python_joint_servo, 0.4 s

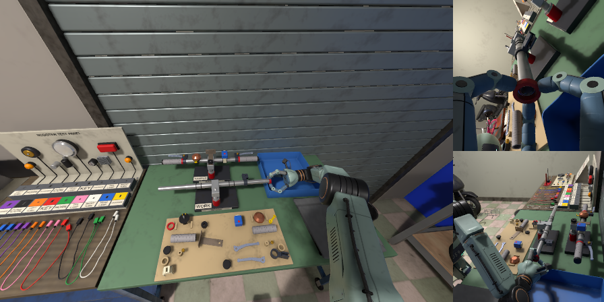R joints 24 73 51 67 106 42, 559 -26 112, -7 99 -15, 2 -15 -99, 30, tips 0 -25 132, 18 11 132, -19 11 131. Torso joints 279. Base. Camera 58 206 740, 77 -2 -64, -3 -100 0
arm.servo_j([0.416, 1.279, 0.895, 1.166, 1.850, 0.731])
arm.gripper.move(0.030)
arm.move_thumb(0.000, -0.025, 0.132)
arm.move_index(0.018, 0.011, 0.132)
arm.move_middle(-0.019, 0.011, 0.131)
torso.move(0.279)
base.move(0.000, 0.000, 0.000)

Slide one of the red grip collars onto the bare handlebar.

arm.servo_j([0.425, 1.290, 0.866, 1.166, 1.866, 0.745])
arm.gripper.move(0.015)
arm.move_thumb(0.000, -0.020, 0.130)
arm.move_index(0.012, 0.008, 0.129)
arm.move_middle(-0.012, 0.008, 0.128)
